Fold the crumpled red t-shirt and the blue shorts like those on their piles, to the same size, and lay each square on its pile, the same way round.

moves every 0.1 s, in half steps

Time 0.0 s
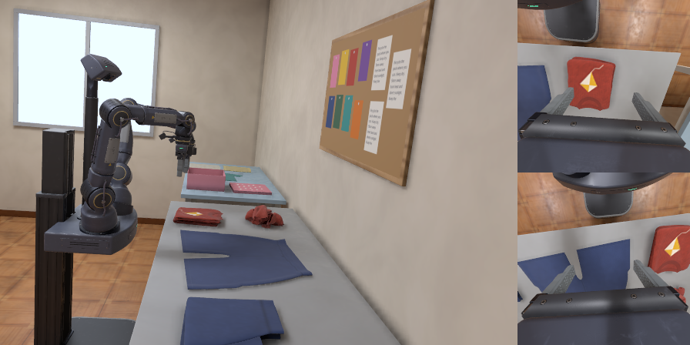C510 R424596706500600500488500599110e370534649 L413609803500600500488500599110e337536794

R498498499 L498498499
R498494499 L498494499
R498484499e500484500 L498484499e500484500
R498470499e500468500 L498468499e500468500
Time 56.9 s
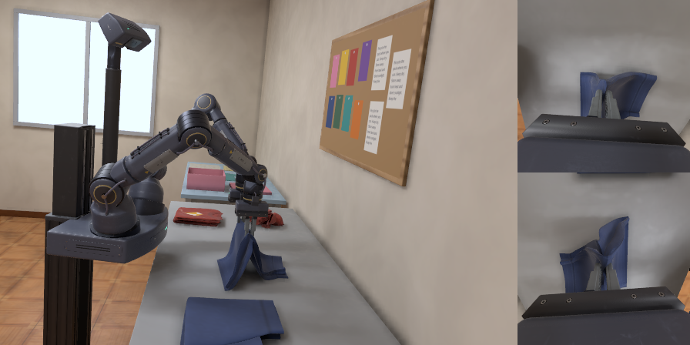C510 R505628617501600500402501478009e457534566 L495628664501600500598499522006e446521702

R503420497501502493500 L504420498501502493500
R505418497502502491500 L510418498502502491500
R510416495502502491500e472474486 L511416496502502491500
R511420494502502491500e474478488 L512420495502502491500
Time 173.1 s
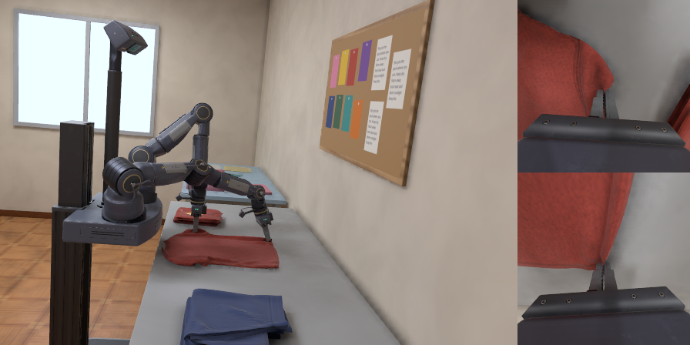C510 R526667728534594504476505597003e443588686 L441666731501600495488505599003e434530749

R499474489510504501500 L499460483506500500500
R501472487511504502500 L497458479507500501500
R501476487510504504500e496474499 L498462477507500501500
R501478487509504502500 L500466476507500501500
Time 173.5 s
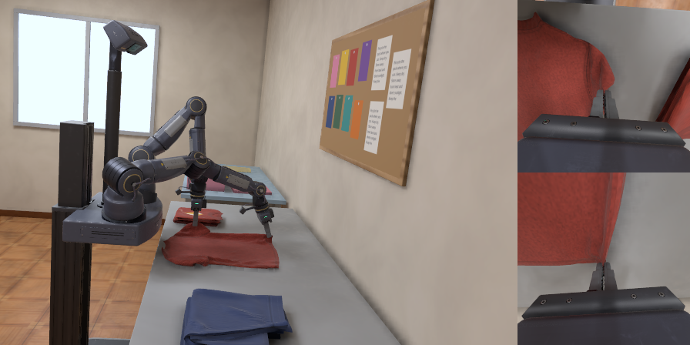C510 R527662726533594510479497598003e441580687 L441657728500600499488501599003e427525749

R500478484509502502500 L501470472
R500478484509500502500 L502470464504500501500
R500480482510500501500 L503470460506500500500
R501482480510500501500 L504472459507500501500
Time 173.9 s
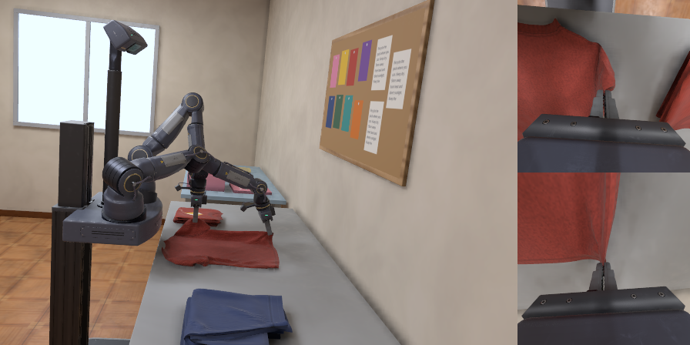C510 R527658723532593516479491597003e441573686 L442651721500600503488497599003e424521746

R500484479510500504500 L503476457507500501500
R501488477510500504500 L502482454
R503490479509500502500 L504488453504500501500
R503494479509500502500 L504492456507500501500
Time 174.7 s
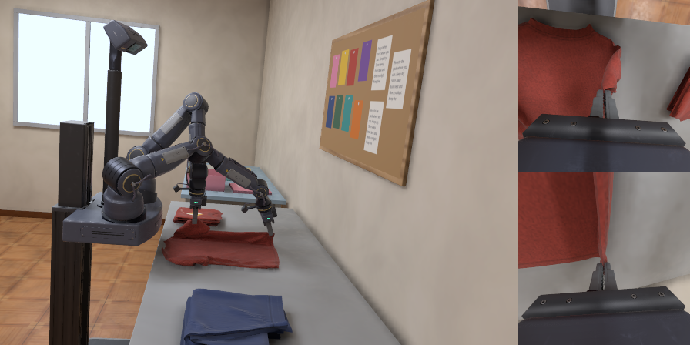C510 R528656715529591528480477595003e445563680 L444648703499599512488488599003e431522731

R500510479510500504500 L504516456506500500500e528518450
R501510480509500502500 L503518460506500500500
R502510483510500501500 L503522466507500501500
R500514484511500502500 L502524470507500501500
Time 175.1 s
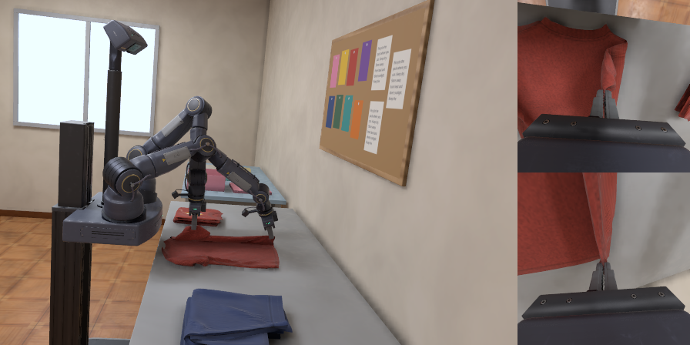C510 R529658711528590535480470593003e449561675 L445652694498599517488483598003e436526721

R501518487513500503500 L502530473507500501500
R499520489511500502500 L503534476507500501500
R499520489511500502500 L501536480506500500500
R499518492509500502500 L500534484506500500500
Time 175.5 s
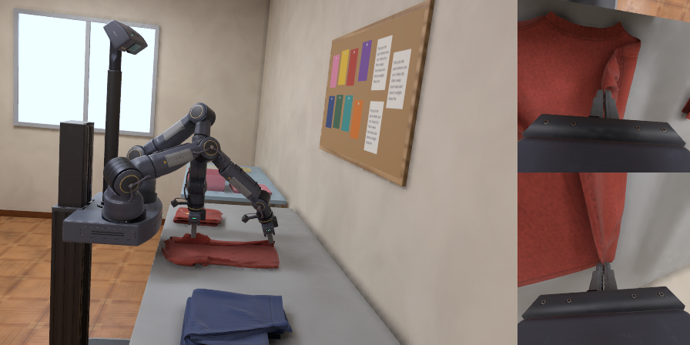C510 R529663709526587542481462590003e454562669 L445659689498598522488478597003e441532711

R498516496509500502500 L498528487
R497512497e509512492 L499522492503500500500
R497506497e504508498
Re500506503 L498502499
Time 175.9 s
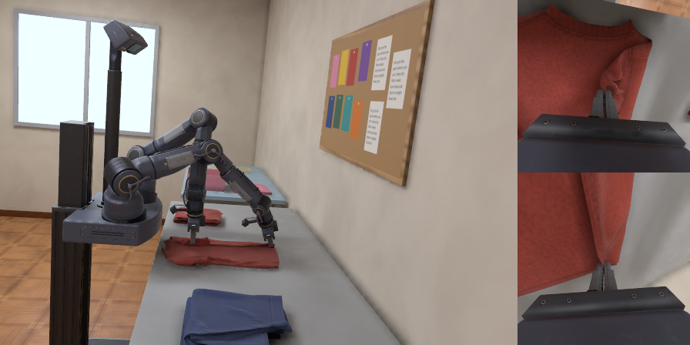C510 R529666708525585545481458589003e456564666 L446664688498597524488476596003e444536706

hold
hold
R500498500
hold
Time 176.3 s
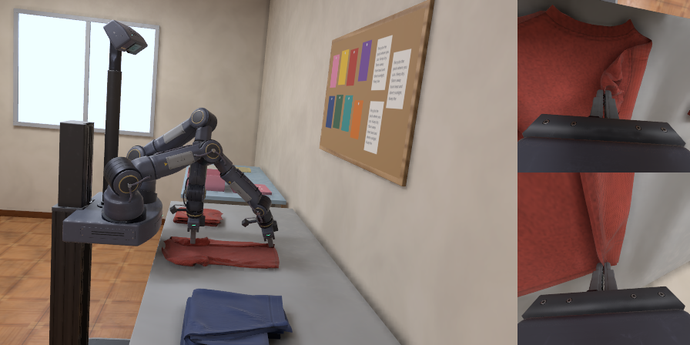C510 R529666708525585545481458589003e456564667 L445664688498597524488476596003e444536706

R498498499 L499500502
hold
hold
hold
R498498496 L500500494
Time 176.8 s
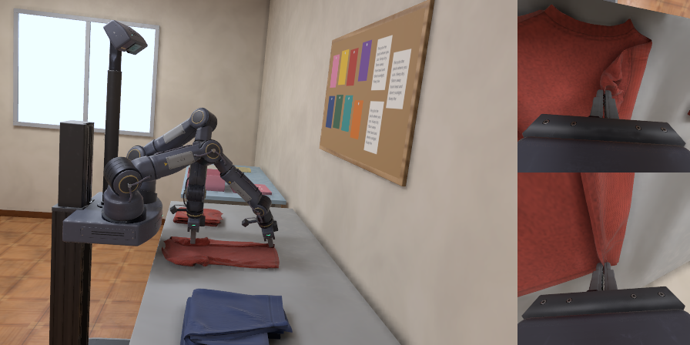C510 R529666708525585545481458589003e456564666 L445664688498597524488476596003e444536706

R500500494 L501502490
R499500492 L501502487
R499500492 L499502486
R499500492 L499502486e501506487
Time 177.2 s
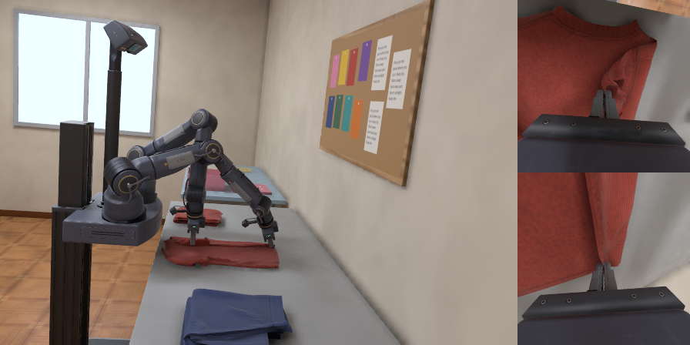C510 R529666706525585545481458589003e457564666 L446665685498597524488476596003e444537705

R499500492 L501504487e501506487
L499502492
hold
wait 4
R497500500
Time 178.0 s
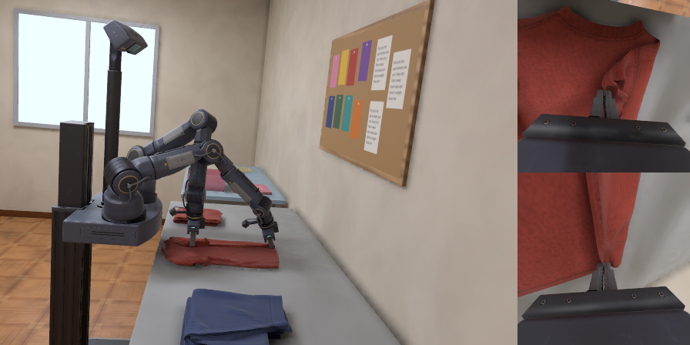C510 R530666706525585545481458589003e457564665 L446665684498597524488476596003e444538703

R499500502
hold
hold
hold
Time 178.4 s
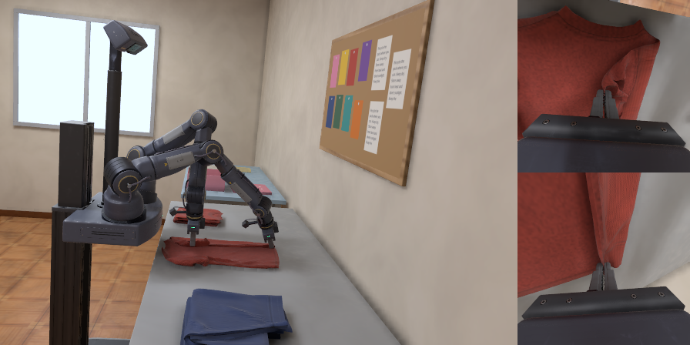C510 R530666706525586545481458589003e457564665 L446665684498597524488476596003e444538703

R497496497503500500510 L498498499502500501506
R498496496501500498515 L500498497502500501515
R498494496500500500500 L500496497500500500500
R498494499500500500524 L498496496498500499523
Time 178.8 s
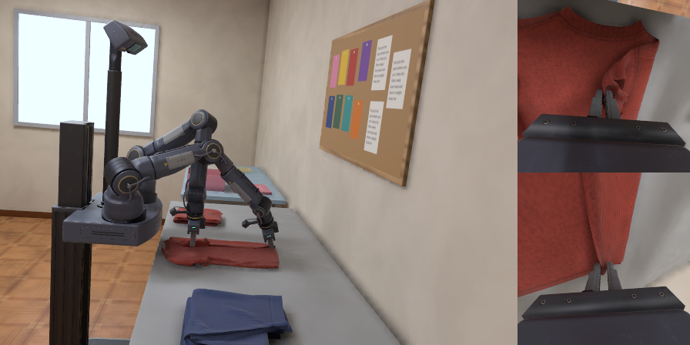C510 R530666705525585546481458589019e457563664 L446665683497597524488476596014e444538703

R500494497 L498496496
R498496496
L500498497
R498494499 L498496499
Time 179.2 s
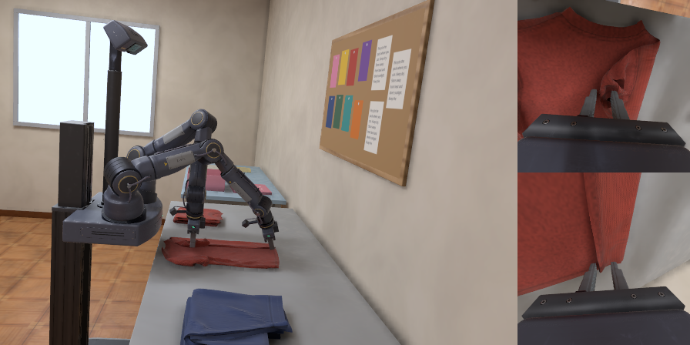C510 R530665705525585546481458589027e458563664 L446665683497597524488476596026e444538703

R500486494 L498486496497500500500
R499476489500500500504 L498474493493500499504
R500466482 L499464492489500498500
R499460473 L499458492484500497500
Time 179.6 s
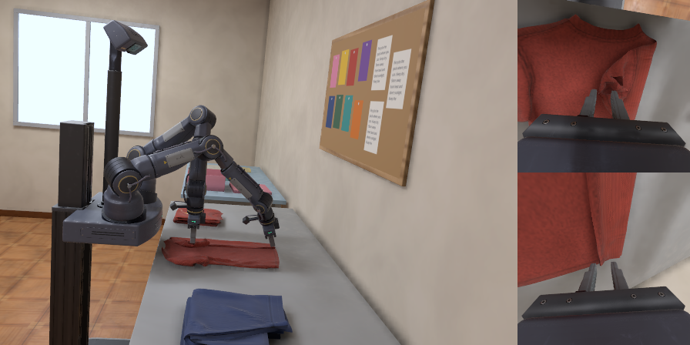C510 R530660702525585546481458589031e457559663 L446659681498598518488482598029e442534708

R500458466493500502500 L500458494487500497500
R498458459487502502500 L500460500491500498500
R496460459485502503500 L502462504494500498500
R494462455485502503500e478476513 L503462505495500496500e478474526
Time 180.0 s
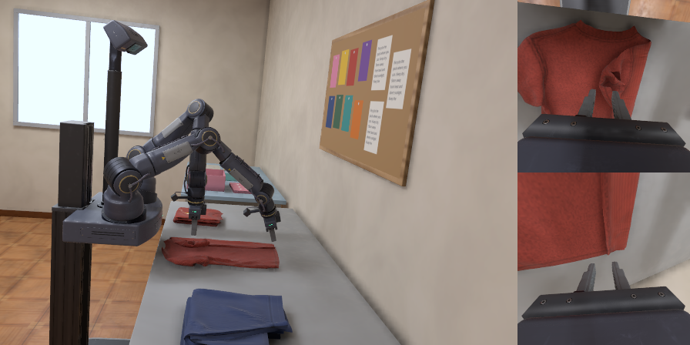C510 R530652693524589538483465592031e454552662 L447651682500599511488489599030e438528716

R489464451485502503500e480476511 L505464507e476476524
R485464450486502504503e479474509 L508466509497500497500e478480529
R481466449485502505500e479474506 L509468514495500496500
R478468446483500504500 L510468516495500496500
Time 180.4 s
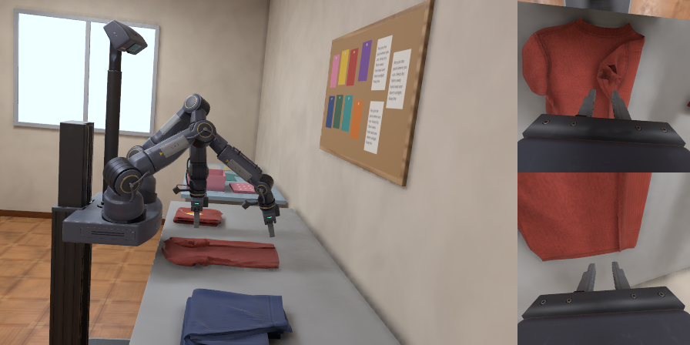C510 R527644683522593528485475596031e449546664 L449644684503600508488492599030e433523722

R473470445485500503500 L511470520495502496500
R473472442485502503500 L512472523495500496500
R470472440483502504500 L513476527497500497500
R467476437483502504500 L515478529497500497500
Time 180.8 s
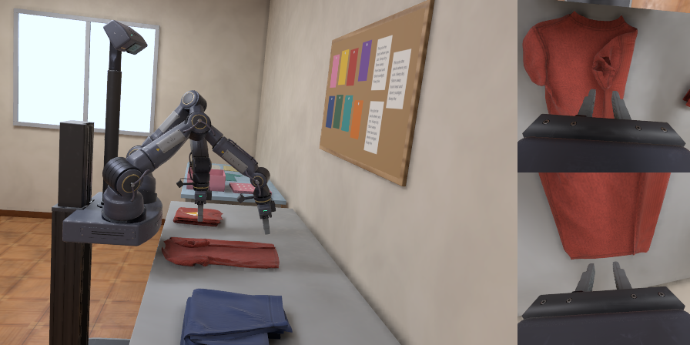C510 R521639671520596517486486598034e444539664 L452638689505600505488495599030e428519730

R464480437485502503500 L517482533495500496500
R461482435485502503500e478480504 L517484536495500496500
R462486438486502504503e479482506 L517488536495500496500
R463490442486500504500e483486501 L515492534
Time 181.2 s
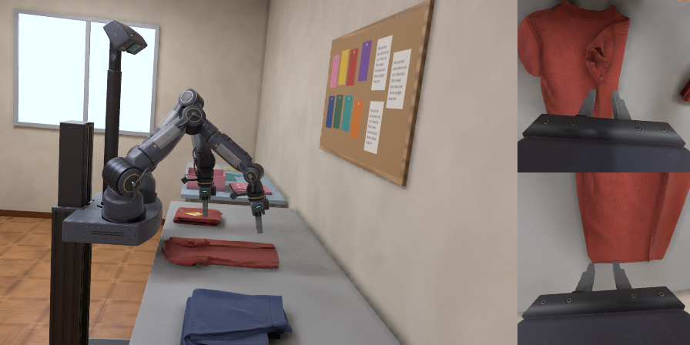C510 R513636658518598507488496599034e439534664 L456635697508600502488499599030e424518738

R470494453490500502500e487488499 L514496530498500496500
R476496463493500502500e492492501 L510498522
R486496480e497496500 L505498512
R495498490497500500500e500502500 L499498504500500500500
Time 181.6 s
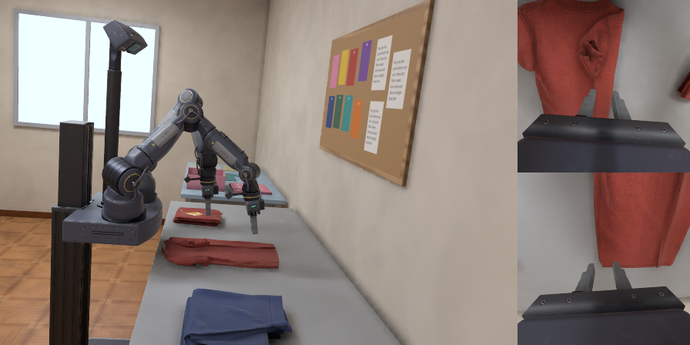C510 R510635651517598503488500599034e437532664 L458635701509600501488500599030e422518741

L497498500
hold
hold
hold
L491508495
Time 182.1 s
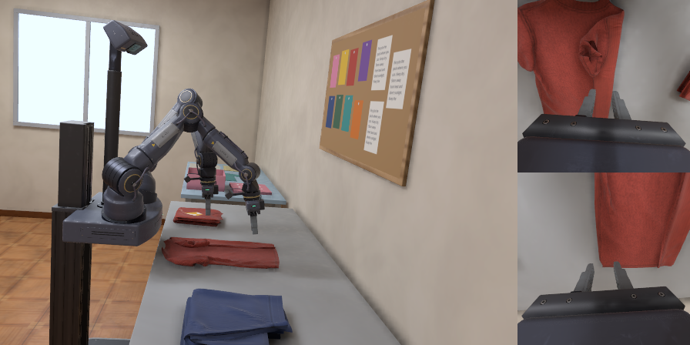C510 R510635651517598502488500599037e437532664 L458635701509600501488500599030e422518742

L484518491500500503500
L476528488499500504500
L475536483499500504500
L472544484499500504500
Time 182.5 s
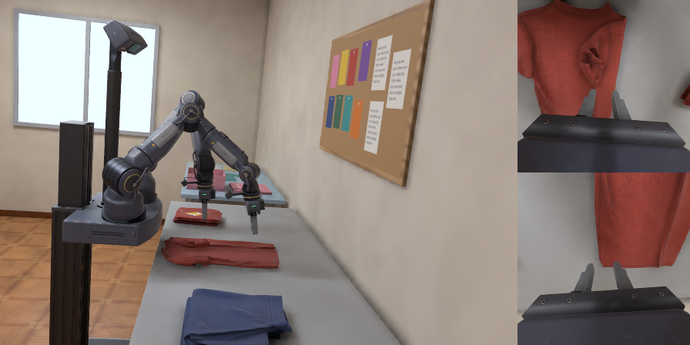C510 R510635651517598502488500599037e437532664 L454641698506600501488500599030e426520739

L469550484500500506500
L472550486500500506500e540524463
L474552488499500507500e538526462
L477552493e537528463
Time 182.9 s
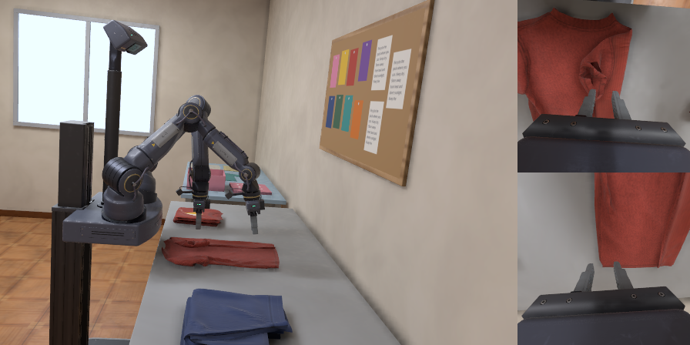C510 R510635651517598502488500599037e437532664 L448651696502600501488500599030e434525731

L480554496499500504500e538532462
L484550497e534530458
R497500500 L489546498e528528455
L491536498e520522459
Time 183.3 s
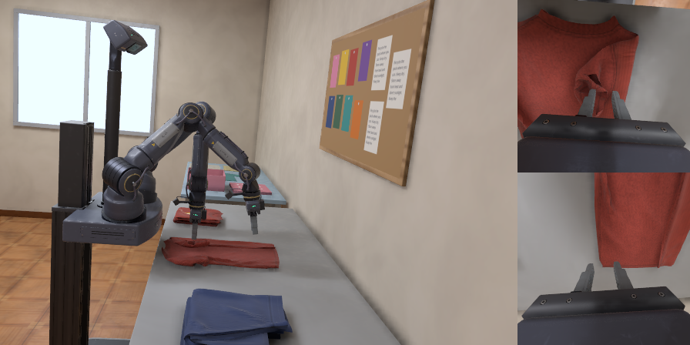C510 R510635651517598502488500599037e437532664 L445663695500600500488500599030e441531722

L494528498e513518466
L496516499e509512481
Le504504495
hold
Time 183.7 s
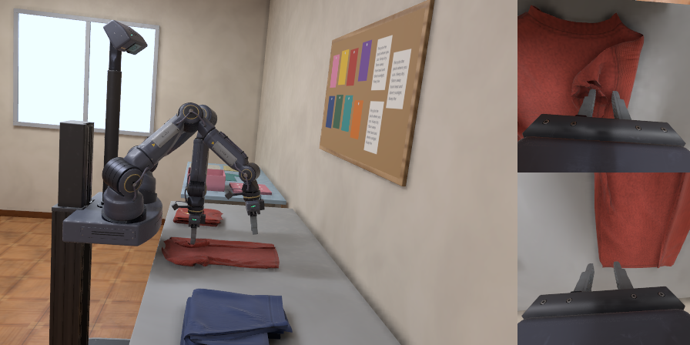C510 R510635651517598502488500599037e437532664 L445666695500600500488500599030e443533717

hold
L498500496500500500493
L499498492500500500485
L501498490
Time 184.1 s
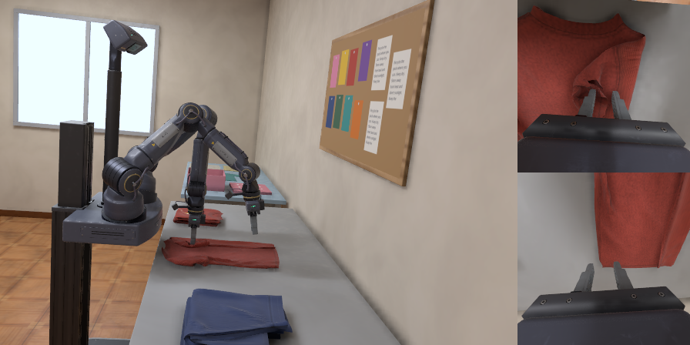C510 R510635651517598502488500599037e437532664 L445666694500600500488500599030e443533717

L499500492500500500470
L498500490
L498498490
L500498494
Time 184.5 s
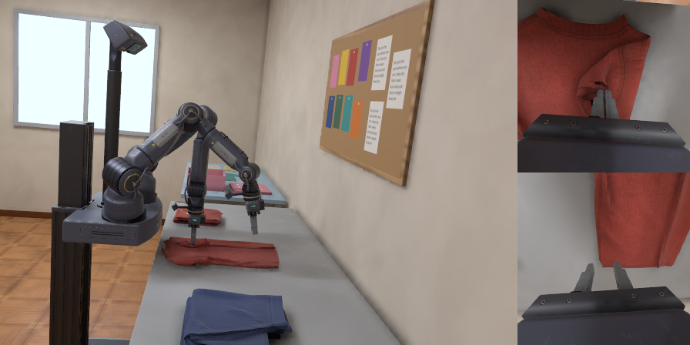C510 R510635651517598502488500599037e437532664 L445666692500600500488500599003e443533717

hold
hold
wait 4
L499492492
L500482484
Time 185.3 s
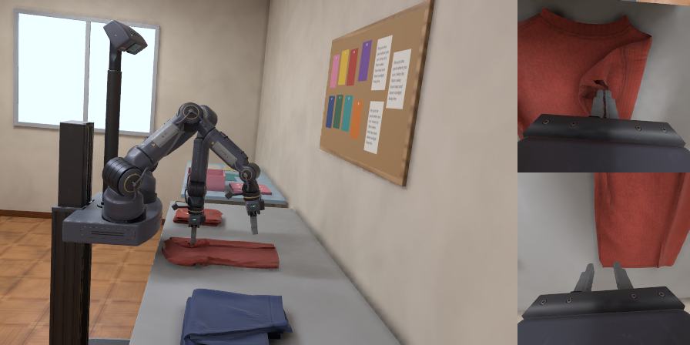C510 R510635651517598502488500599037e437532664 L445665691500600500488500599003e443533717

L502476483
L500478484
L500478484
L500478484
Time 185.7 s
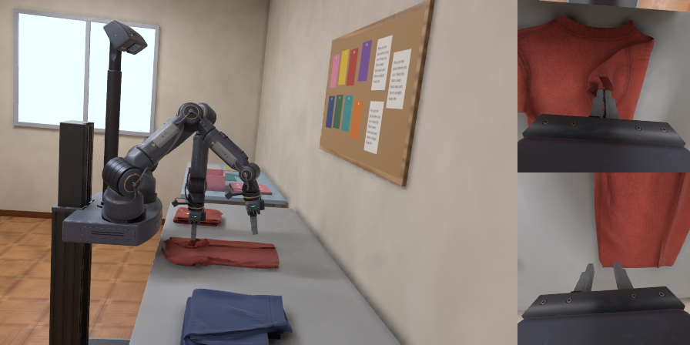C510 R510635651517598502488500599037e437532664 L446661687500600500488500599003e441531719

L499486489
hold
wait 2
L498498499
L501500487
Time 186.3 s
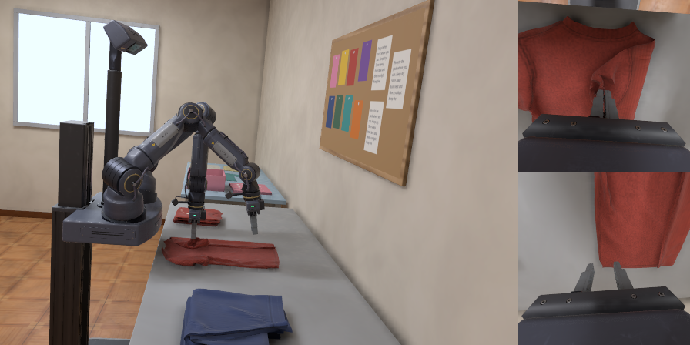C510 R510635651517598502488500599037e437532664 L446660687500600500488500599003e441530720

L503502476
L501502472
L501504472501500498500
L499506473506500500500
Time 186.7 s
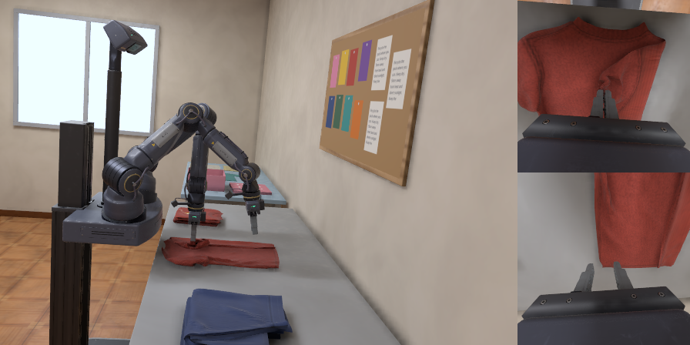C510 R510635651517598502488500599037e437532664 L446660681500600500488500599003e442532716

L500508476510500501500
L499510480517500502500
L499512480520500501500
L497516482521500503500e507526443
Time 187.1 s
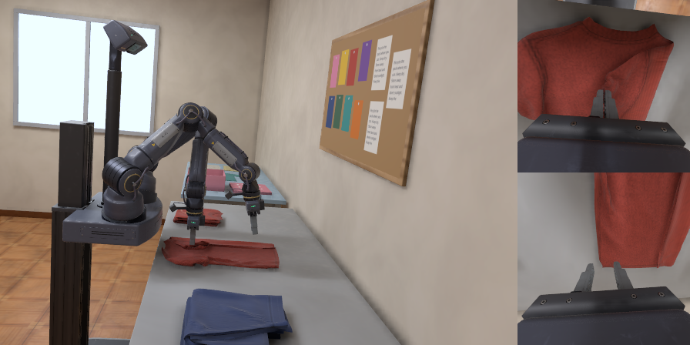C510 R510635651517598502488500599037e437532664 L446663677499599511488489599003e444536708

L499518486520500501500
L499512492513500501500
L498504496504500501500
hold
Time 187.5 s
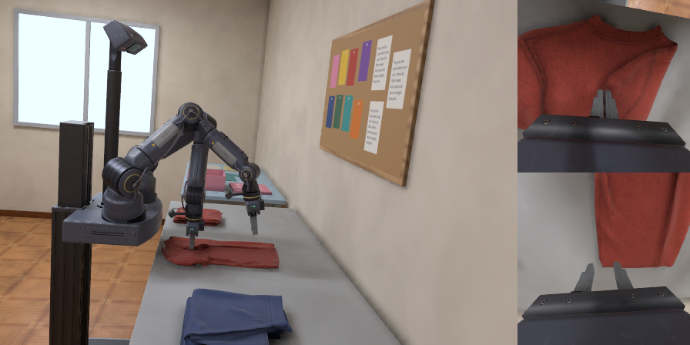C510 R510635651517598502488500599037e437532664 L447665674498598521488479597003e444539700

hold
hold
L500498500500500500510
L498498499500500500514
hold
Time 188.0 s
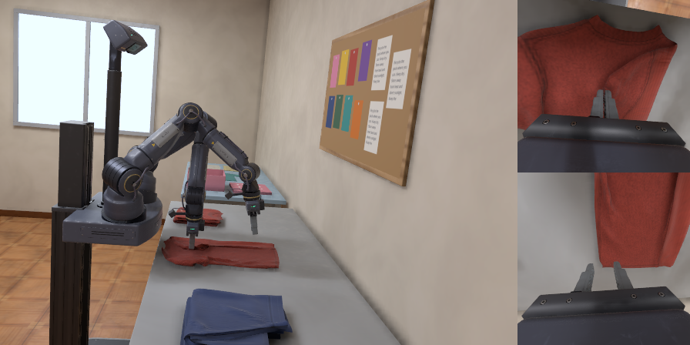C510 R510635651517598502488500599037e437532664 L447665674497598521488479597003e444539700

L498500499500500500522
L498500499
L500498497
L498498499
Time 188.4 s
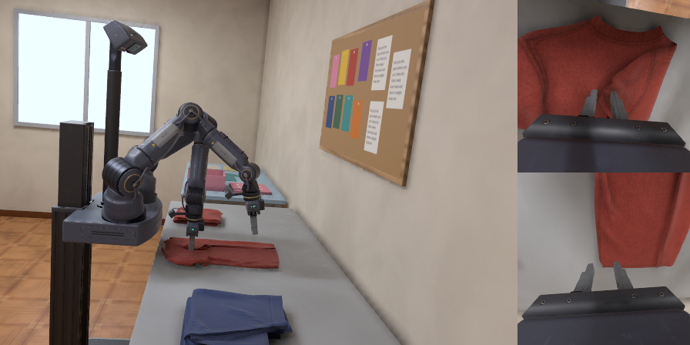C510 R510635651517598502488500599037e437532664 L447665674497598521488479597025e445540700

L498498499
L498494499496500499500
L497488497489500498503
L497480497483500496500
